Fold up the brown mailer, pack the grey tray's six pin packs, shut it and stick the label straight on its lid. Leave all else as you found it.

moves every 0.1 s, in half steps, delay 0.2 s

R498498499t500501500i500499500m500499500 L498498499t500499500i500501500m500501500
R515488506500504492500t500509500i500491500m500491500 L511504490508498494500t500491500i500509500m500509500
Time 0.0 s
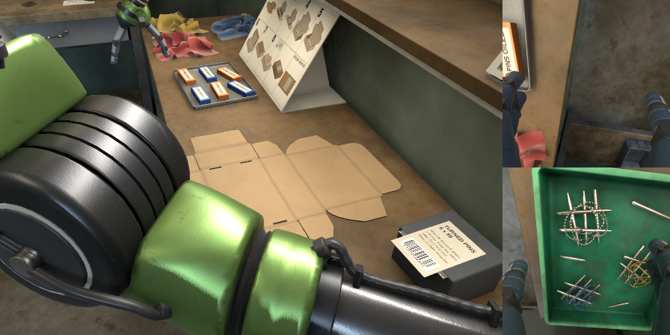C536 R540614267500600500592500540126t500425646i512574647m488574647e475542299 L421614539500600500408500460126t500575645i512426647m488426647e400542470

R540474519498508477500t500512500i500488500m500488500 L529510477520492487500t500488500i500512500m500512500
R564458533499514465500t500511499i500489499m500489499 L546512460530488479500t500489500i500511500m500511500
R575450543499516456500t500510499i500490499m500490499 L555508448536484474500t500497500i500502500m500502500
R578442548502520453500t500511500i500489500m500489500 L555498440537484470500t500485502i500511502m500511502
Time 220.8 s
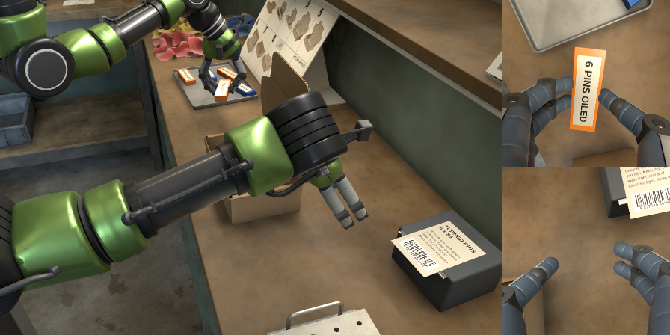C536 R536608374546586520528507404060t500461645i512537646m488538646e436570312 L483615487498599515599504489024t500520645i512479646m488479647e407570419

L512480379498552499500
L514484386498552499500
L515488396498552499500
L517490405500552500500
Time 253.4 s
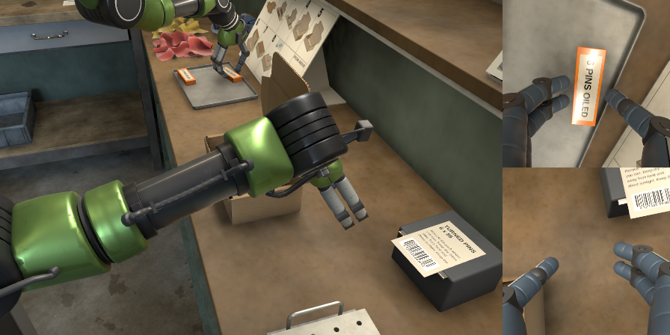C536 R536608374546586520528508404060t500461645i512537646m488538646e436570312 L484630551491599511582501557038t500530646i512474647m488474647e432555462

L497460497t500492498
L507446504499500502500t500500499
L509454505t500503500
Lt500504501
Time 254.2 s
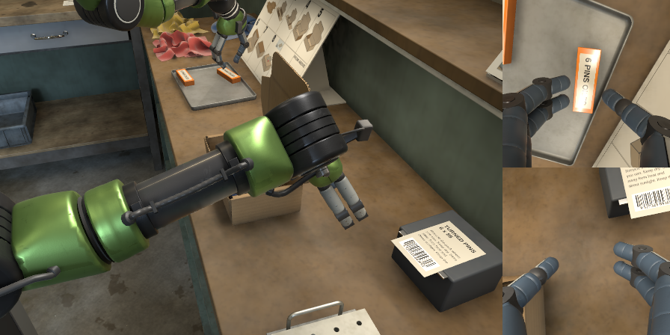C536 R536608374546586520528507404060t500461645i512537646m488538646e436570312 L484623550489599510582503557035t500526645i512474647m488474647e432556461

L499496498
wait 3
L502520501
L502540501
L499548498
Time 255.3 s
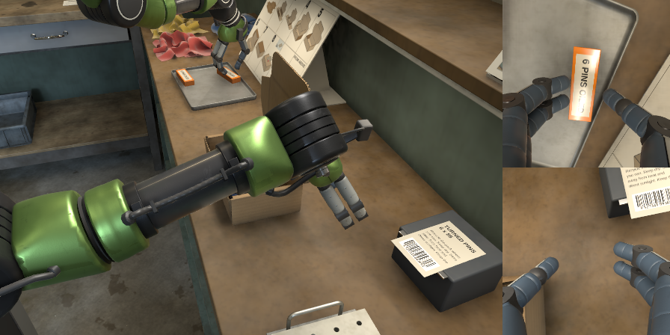C536 R536608374546586520528507404060t500461645i512537646m488538646e436570312 L484629551489599509582504557035t500527646i512474647m488474647e433555462

hold
hold
hold
L490506491
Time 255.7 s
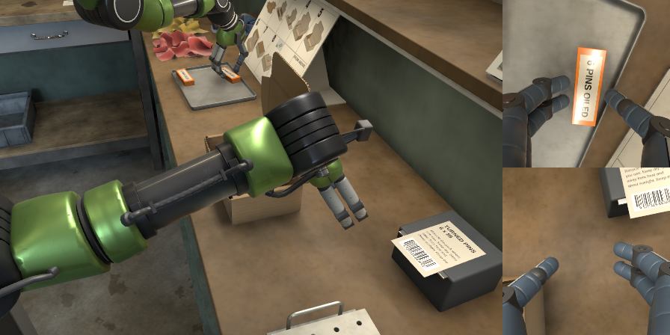C536 R535607374546586520528508404060t500461645i512537646m488538646e436570312 L483630550490599511582502557037t500529645i512474647m488474647e432556461

L489498489t500497500
L487488488
L489476493
L500454500
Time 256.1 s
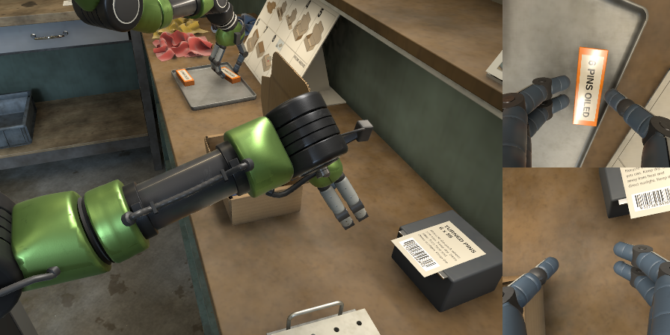C536 R536608374546586520528507404060t500461645i512537646m488538646e436570312 L483630549490599510582502557037t500528645i512474647m488474647e431556460

L509444505t500501500
L511452505
hold
hold
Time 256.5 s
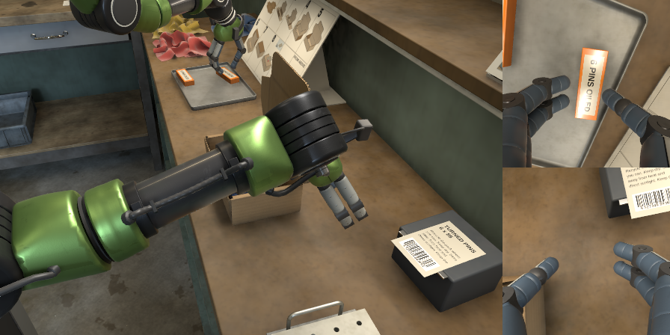C536 R535607374546586520528507404060t500461645i512537646m488538646e436570312 L482625549489599510582503557034t500526645i512474647m488474647e430557459

hold
hold
L501520498500504500500
L502542499500508500500
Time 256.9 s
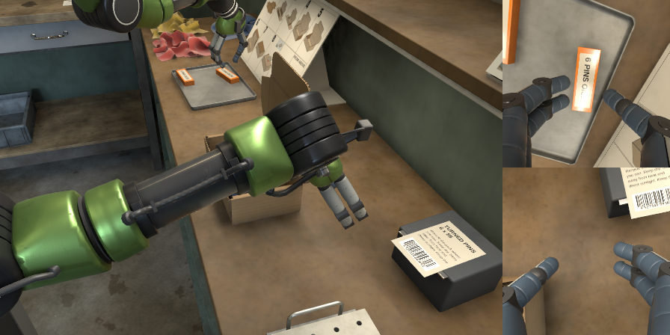C536 R536608374546586520528507404060t500461645i512537646m488538646e436570312 L483622550489599510582503557035t500527645i512474647m488474647e431557460

L499550498
L493542494
L488530493
L486522490
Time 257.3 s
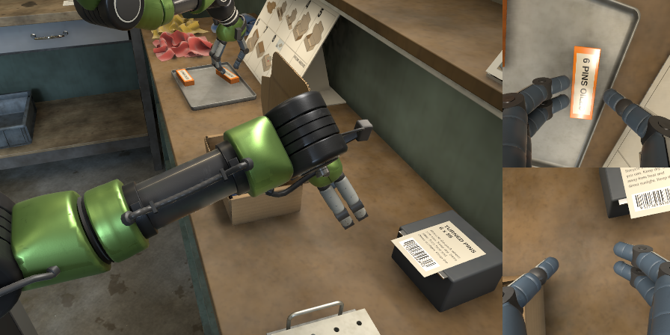C536 R535607374546586520528507404060t500461645i512537646m488538646e436570312 L484628550489599510584504555036t500527645i512474647m488474647e432556461

L488512491
hold
hold
L499500498
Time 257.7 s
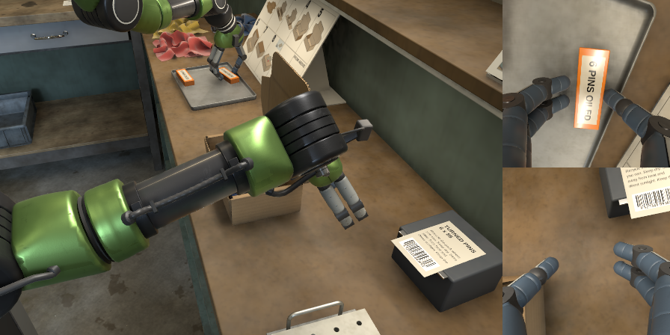C536 R535607374546586520528507404060t500461645i512537646m488538646e436570312 L482632549489599510584504554036t500527645i512474647m488474647e431556461

hold
hold
Li500504500m500504500
Li500505500m500505500
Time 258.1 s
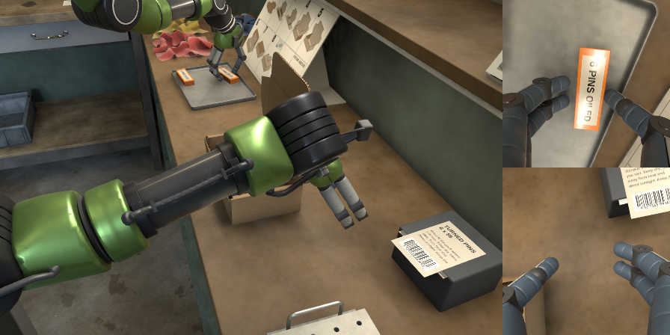C536 R536608374546586520528507404060t500461645i512537646m488538646e436570312 L482632549490599510584504554036t500527645i512474647m488474647e431557460

Li500505500m500505500
Li500505500m500505500
Li500505500m500505500
Li500505500m500505500
Li500505500m500505500
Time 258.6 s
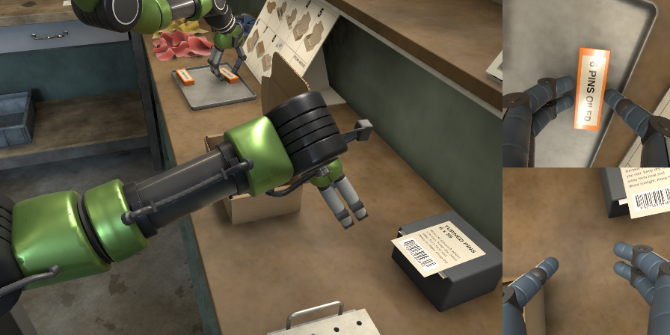C536 R536607374546586520528507404060t500461645i512537646m488538646e436570312 L482632549490599510584503554030t500527645i512480647m488480647e431557460

Lt500495499i500503499m500503499
Lt500486496i500508497m500508497
Lt500479492i500513494m500513494
Lt500478492i500515494m500515494
Li500517493m500516493
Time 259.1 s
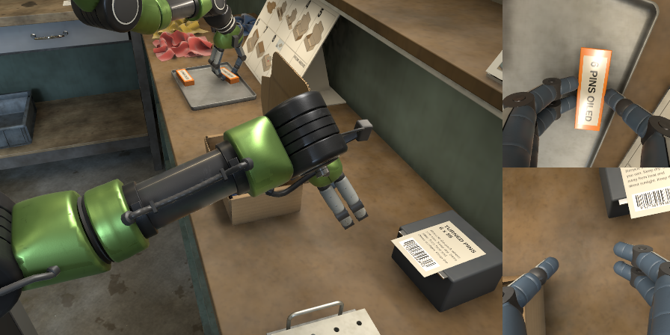C536 R535607374546586520528507404060t500461645i512537646m488538646e436570312 L482632549490599510584504554026t500526645i512484647m488484647e431557460

Lm500517493
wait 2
L500458494
L498424485500504500500
L499416450500518500500
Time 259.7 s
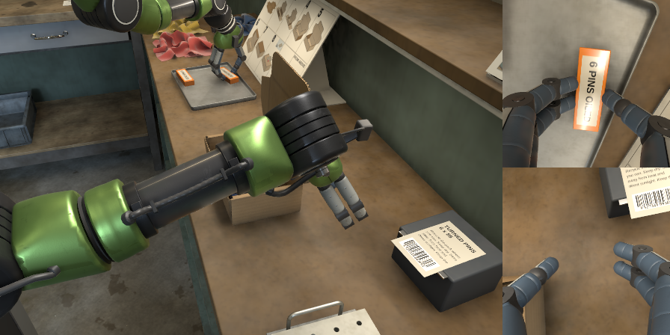C536 R535607374546586520528507404060t500461645i512537646m488538646e436570312 L482632549490599510584504554024t500525644i512483647m488483646e431557460

L499432411500532500500
L500456376500544500500
L499466363500550500500
L499474357500552500500
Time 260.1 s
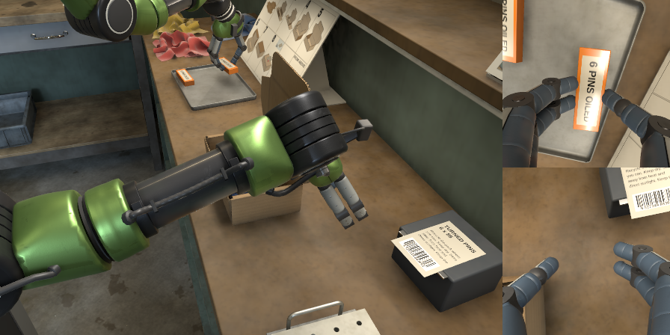C536 R536608374546586520528507404060t500461645i512537646m488538646e436570312 L482622543490599511587503548024t500525644i512483647m488483646e428560454

L499478357500554500500
L499480355498554499500
L501478355498554499500
L499478355498554501500
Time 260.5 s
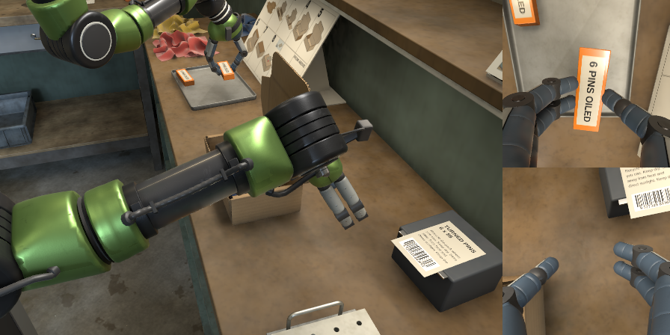C536 R535607374546586520528507404060t500461645i512537646m488538646e436570312 L482617522494599514597503523024t500525644i512483647m488483646e420567439

L499478357499554502500
L499480357500554500500
L501480357498552499500
L503480358498552499500
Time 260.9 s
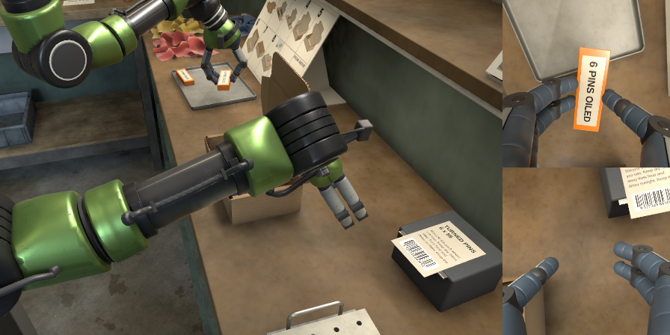C536 R536608374546586520528507404060t500461645i512537646m488538646e436570312 L482614500497599515600504494024t500525644i512483647m488483646e412570426

L504482360498552499500
L509486364498554499500
L514490369498554501500
L523494374498554501500
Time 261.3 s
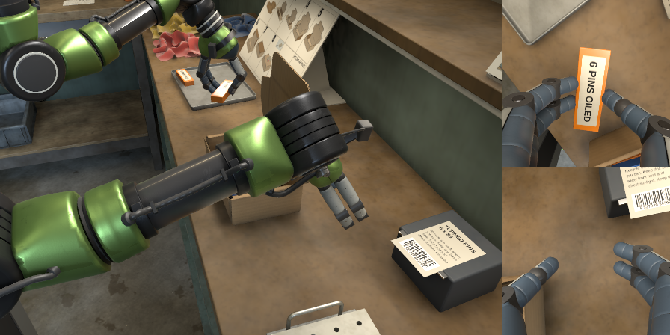C536 R536608374546586520528507404060t500461645i512537646m488538646e436570312 L483611478502599515594504466024t500525644i512483647m488483646e404570416

L528498379498554499500
L532500380498554499500
L531500382498552499500
L533500383498552499500
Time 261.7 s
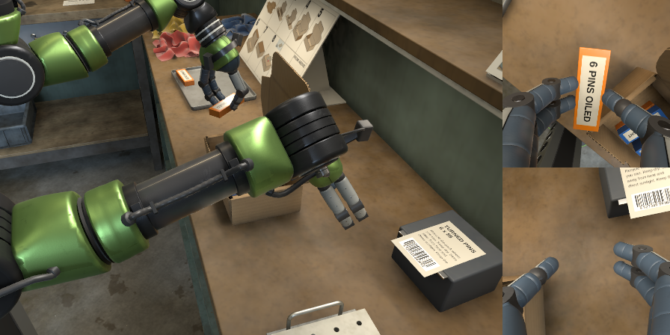C536 R536608374546586520528507404060t500461645i512537646m488538646e436570312 L486609458505599514580504441024t500525644i512483647m488483646e399570413

L533500383500552500500
L533502383498554499500
L533502383498554499500
L533506383498554499500
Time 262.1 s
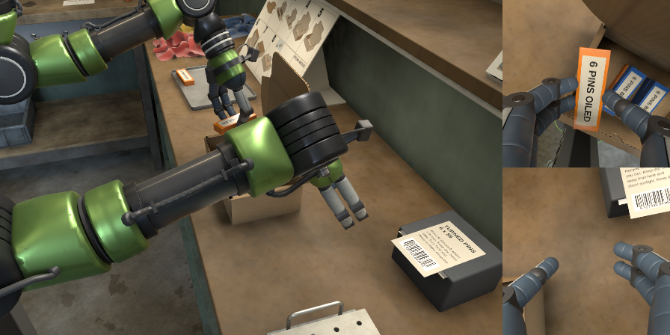C536 R536608374546586520528507404060t500461645i512537646m488538646e436570312 L492610439509599512561504421024t500525644i512483647m488483646e397570415

L532514388498550499500
L525540415498538499500
L514568448498524499500t500481494
L505578474
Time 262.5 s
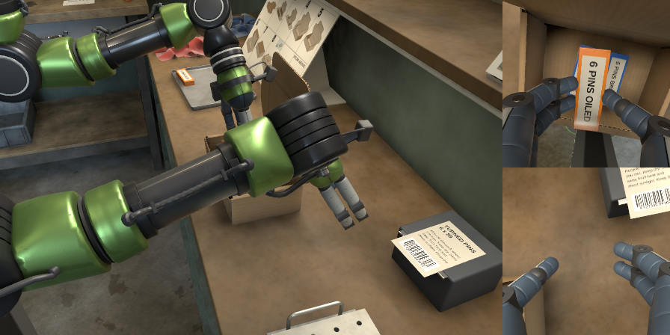C536 R536608374546586520528507404060t500461645i512537646m488538646e436570312 L497611421512599509535504407024t500525644i512483647m488483646e401570417

L501568490
L499544496
hold
L498508499500500500500
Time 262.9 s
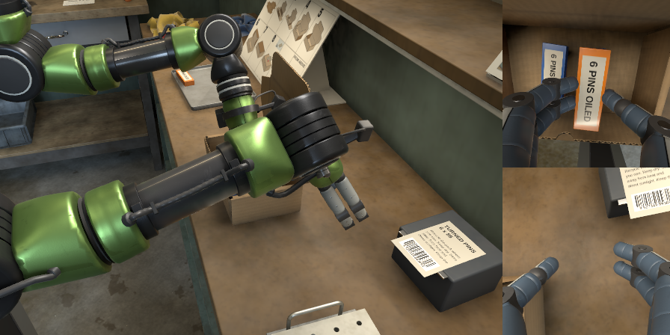C536 R536608374546586520528507404060t500461645i512537646m488538646e436570312 L499621415513599507526504403024t500525644i512484647m488484646e402570418

hold
hold
hold
hold
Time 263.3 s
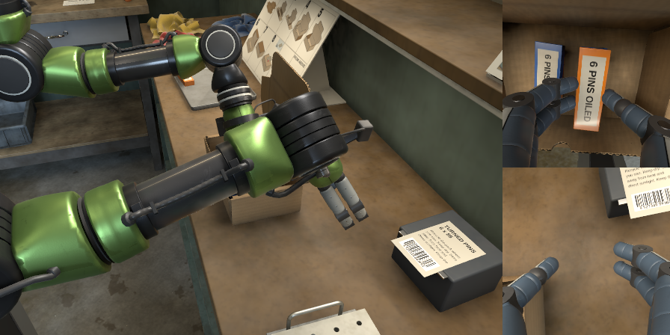C536 R536608374546586520528508404060t500461645i512537646m488538646e436570312 L499624415513599507526504403024t500525644i512484647m488484646e402570418

hold
L498500501
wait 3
Lt500485496i500513495m500513495
Lt500495499i500505499m500505499
Lt500501500i500499500m500499500
Lt500502500i500498500m500498500
